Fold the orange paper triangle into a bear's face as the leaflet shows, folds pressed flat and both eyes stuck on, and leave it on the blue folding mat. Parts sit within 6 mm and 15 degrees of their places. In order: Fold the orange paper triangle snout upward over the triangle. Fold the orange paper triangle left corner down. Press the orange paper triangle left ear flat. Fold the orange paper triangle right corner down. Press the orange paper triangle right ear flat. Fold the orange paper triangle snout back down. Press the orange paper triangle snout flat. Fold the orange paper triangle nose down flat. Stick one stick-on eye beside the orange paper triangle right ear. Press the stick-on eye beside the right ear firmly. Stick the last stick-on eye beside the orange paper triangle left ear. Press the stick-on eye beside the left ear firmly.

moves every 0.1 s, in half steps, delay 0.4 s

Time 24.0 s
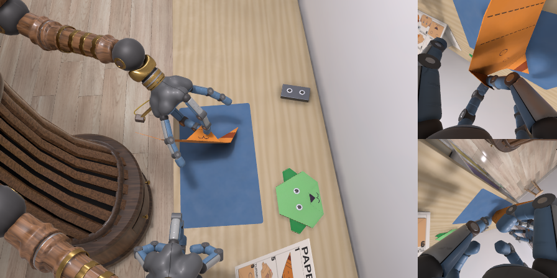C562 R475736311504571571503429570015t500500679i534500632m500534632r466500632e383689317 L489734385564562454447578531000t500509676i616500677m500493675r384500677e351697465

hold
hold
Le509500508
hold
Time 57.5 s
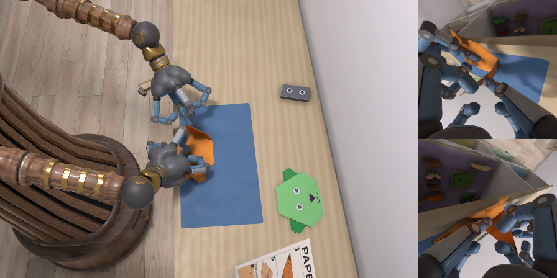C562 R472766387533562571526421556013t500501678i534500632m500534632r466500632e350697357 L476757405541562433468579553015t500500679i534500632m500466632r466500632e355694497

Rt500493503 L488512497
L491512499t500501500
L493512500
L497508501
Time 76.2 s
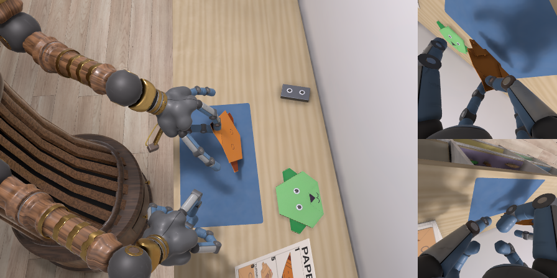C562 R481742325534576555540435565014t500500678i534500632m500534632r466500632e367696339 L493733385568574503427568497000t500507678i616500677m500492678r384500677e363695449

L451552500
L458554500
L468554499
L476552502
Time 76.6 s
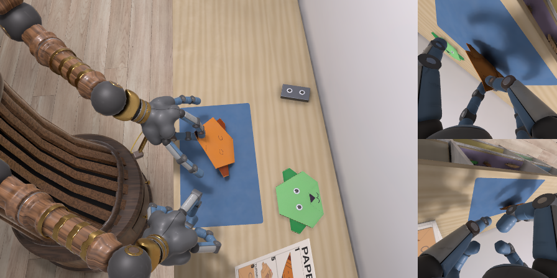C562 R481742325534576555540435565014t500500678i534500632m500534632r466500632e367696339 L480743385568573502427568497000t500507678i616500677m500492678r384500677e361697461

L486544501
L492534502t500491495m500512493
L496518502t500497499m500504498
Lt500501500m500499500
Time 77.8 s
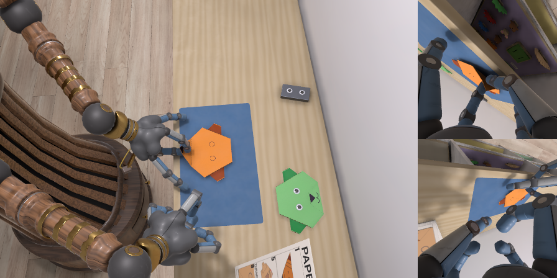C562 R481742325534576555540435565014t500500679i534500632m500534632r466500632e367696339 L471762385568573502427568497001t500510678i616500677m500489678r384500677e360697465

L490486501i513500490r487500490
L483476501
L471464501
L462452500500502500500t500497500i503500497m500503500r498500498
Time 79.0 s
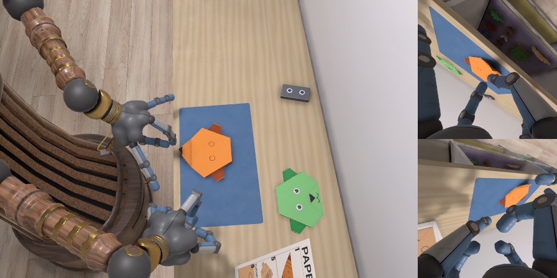C562 R481742325534576555540435565014t500500678i534500632m500534632r466500632e367696339 L462747384560578485423562515004t500512679i643500661m500488679r354500657e359696481

R469504532508504495500 L534502509487544502500t500495498i497500503m500506497r508500506
R468506534508504495500 L534502509488542500500t500495498m500506497r508500506
R470506533508504495500 L531502507488538500500i499500501r506500504
R472504530506504494500e474500536 L527504505489534498500t500497498m500506497r503500503
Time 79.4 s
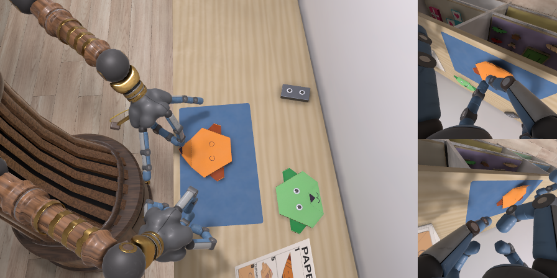C562 R477742329537574556540433562014t500500678i534500632m500534632r466500632e361697344 L470748385543581460430558542000t500508679i642500661m500492679r355500658e362696483

R472504527505504496500 L525504506488530497500i500500499r502500502
R472504527507502497500 L523504505488530497500r502500502
R473504528508502495500 L525504506489530495500r504500503
R473504528508504495500 L526502504489530495500i503500498e558470381
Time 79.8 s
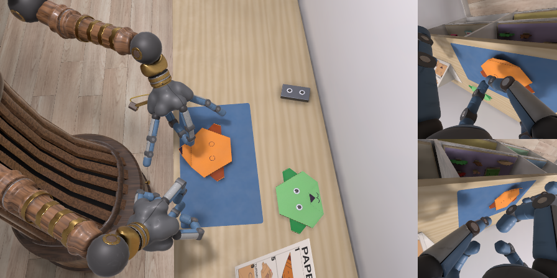C562 R471744336541570559540428557014t500500679i534500632m500534632r466500632e353697352 L477748386527576441445562556000t500507679i639500664m500492680r363500664e364697468

R472504530507504497500 L526502504489530495500m500505497e574464398
R473504528505502496500 L522502502489528495500e577466435
R478504524505502496500 L520502505490524497500
R485502517 L510498506495514497500t500497498i501500499r501500501
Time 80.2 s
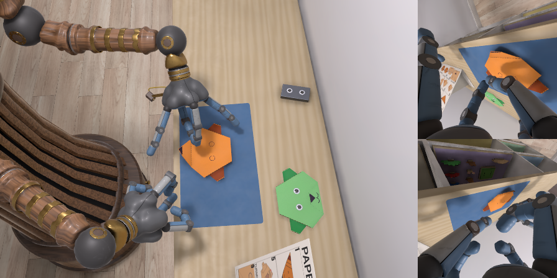C562 R465745342545565561539424553014t500500679i534500632m500534632r466500632e347696360 L482749387513569429461570560000t500508679i634500668m500492680r366500667e371693443

Lm500505497
hold
Lm500504497
Lt500499499m500502498r501500501
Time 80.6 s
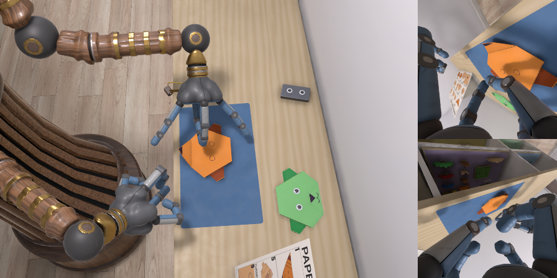C562 R460746348548562562538421549014t500500679i534500632m500534632r466500632e342695365 L487749387500561421475577559000t500508679i637500665m500492680r367500668e385687434

Lt500497498i491499506m500499500r514499508
Lt500485493i461498520m500491505r537498518
Lt500470484i435496524m499481509r576497522
Lt500469482i419496516m499483507r586497514
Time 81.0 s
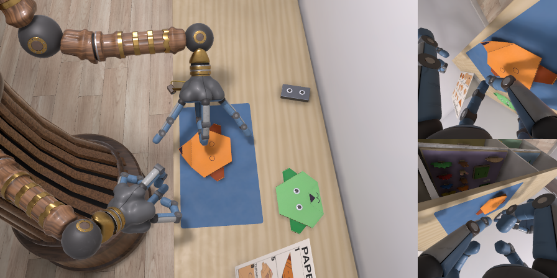C562 R460746348548562562538421549014t500500679i534500632m500534632r466500632e342695365 L487749387500562421476576560000t500508679i635500667m500492679r368500668e385688434

Lt500479487i441497506
Lt500490493i469498500
Lt500498498i490499499r508500499
Lt500502501i490500495m500502497r503501496
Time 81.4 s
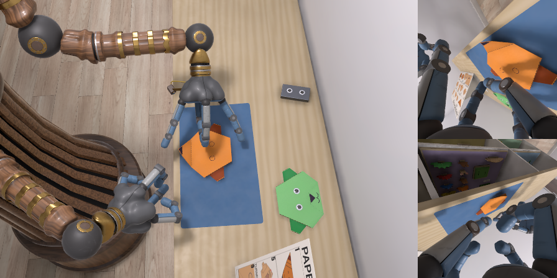C562 R460746348548562562538421549014t500500679i534500632m500534632r466500632e342695365 L487749387500562421476576560000t500488670i588497689m500477686r416498690e385688434

Lt500506505i490503481m501503484r506502483
Lt500513510i494504459m501501461r507503460
Lt500521514i503504449m501493450r497503449
Li510503464m500495457r495502461
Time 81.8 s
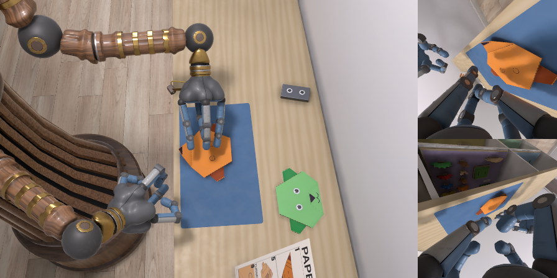C562 R460746348548562562538421549014t500500679i534500632m500534632r466500632e342695365 L487749387500562421476576560000t500476662i537495691m499470688r464496691e384688434

Lt500515510i509501484m500498478r491501483
Lt500506504i506501497m500495496r494500497
Li504500496m500498497r496500496
Lm500499497r498500496
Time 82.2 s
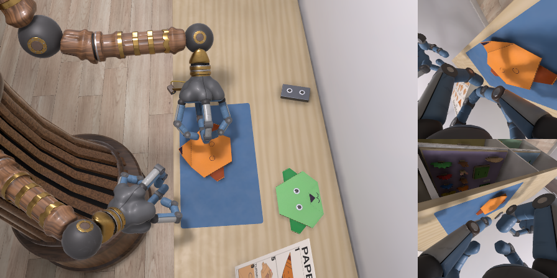C562 R460746348548562562538421549014t500500679i534500632m500534632r466500632e342695365 L487749387500562421476576560002t500492673i525499645m500470646r473500645e384688434

Li501500496
Re494502487 Lt500499500
Re489502479 Lm500501500
Re491502480
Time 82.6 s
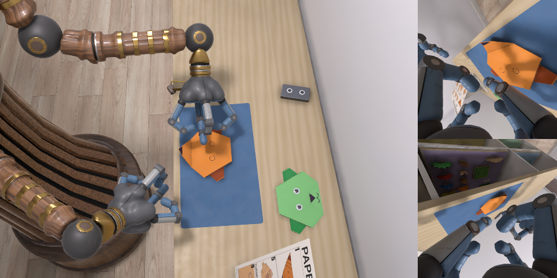C562 R460746348548562562538421549014t500500678i534500632m500534632r466500632e342695365 L487749387500562421476576560017t500501679i533500635m500465633r466500634e384688434

Re492502483
Re492500483
Re492500483
hold
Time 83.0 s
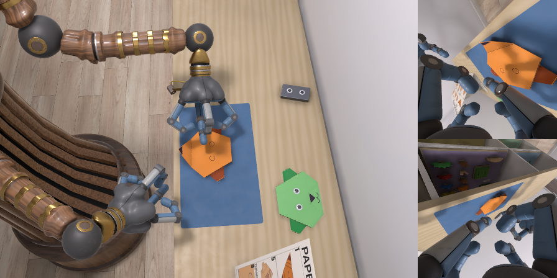C562 R460746348548562562538421549014t500500678i534500632m500534632r466500632e340695362 L487749387500562421476576560015t500500679i534500632m500465632r466500632e384688434

Re493502484
Re490500478 L499498502
hold
Re493500484
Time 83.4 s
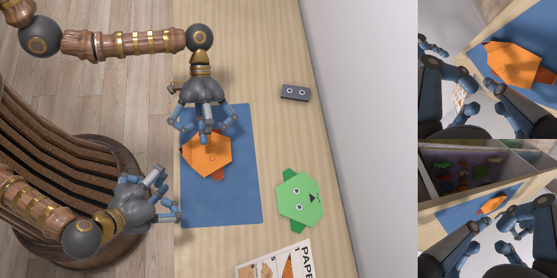C562 R460746348548562562538421549014t500500679i534500632m500534632r466500632e338696359 L487749387500562421476576560015t500500679i534500632m500466632r466500632e385688434

Re490500478
hold
Re493500484
R499502513 L497504501
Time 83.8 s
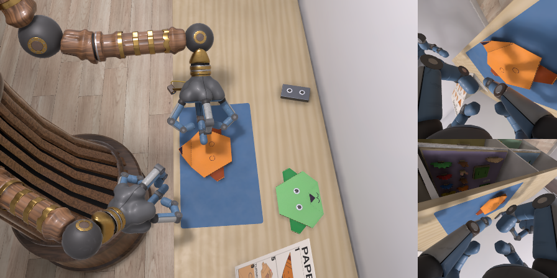C562 R460746348548562562538421549014t500500678i534500632m500534632r466500632e336695355 L487749387500562421476576560015t500500679i534500632m500466632r466500632e385688434

R501508533 L497510501
R502516550 L496514502
R503520565 L498516503
R504522575 L498518503
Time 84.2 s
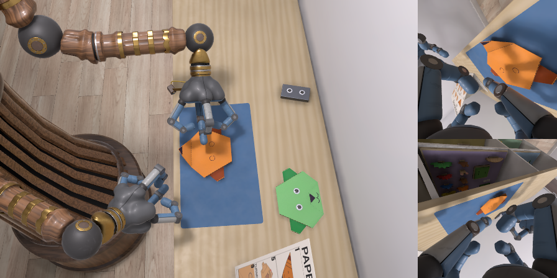C562 R460746348548562562538421549014t500500679i534500632m500534632r466500632e334695352 L487750387500562421476576560015t500500679i534500632m500466632r466500632e385688434

R505526580 L496520502
R505528580 L496522502
R504528578 L496524502
R502534562 L497522501
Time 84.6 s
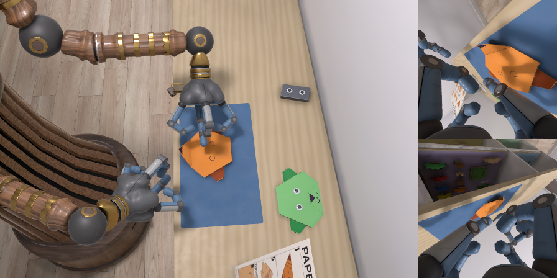C562 R461750360548562562538421549014t500500679i534500632m500534632r466500632e330695353 L487753387500562421476576560015t500500679i534500632m500466632r466500632e385688434

R500542542 L497520501
R506540525 L499522502
R514526511500502500500 L499526502
R518514504 L499522502
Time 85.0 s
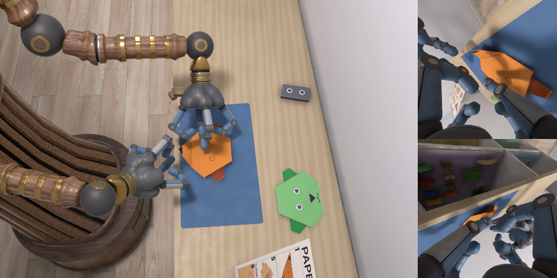C562 R463757377548562563538421549014t500500678i534500632m500534632r466500632e329694354 L487759387500562421476576560015t500500679i534500632m500466632r466500632e386688435

R515506502 L498512503
R513500501 L496504502t500499499
R513496498 Lt500501500
R513492494499498497500 L497500501
